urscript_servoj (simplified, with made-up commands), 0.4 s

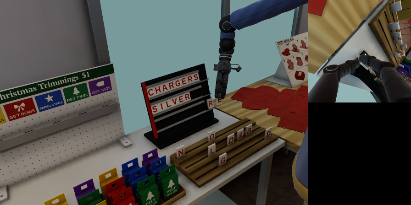R joints 84 60 -107 82 -67 28 -10, 715 -480 98, -17 45 -88, -50 73 47, 22, tips 0 -9 176, 15 8 177, -15 62 178. Torso joints 846. Camera 78 490 627, 69 -58 -43, -67 -74 -9
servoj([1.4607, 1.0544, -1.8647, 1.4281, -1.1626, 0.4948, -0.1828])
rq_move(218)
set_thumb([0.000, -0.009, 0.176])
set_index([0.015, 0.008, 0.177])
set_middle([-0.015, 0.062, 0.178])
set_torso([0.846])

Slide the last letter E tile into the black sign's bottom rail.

servoj([1.4522, 1.0499, -1.8574, 1.4222, -1.1570, 0.5109, -0.1741])
rq_move(243)
set_thumb([0.000, 0.001, 0.171])
set_index([0.015, -0.010, 0.168])
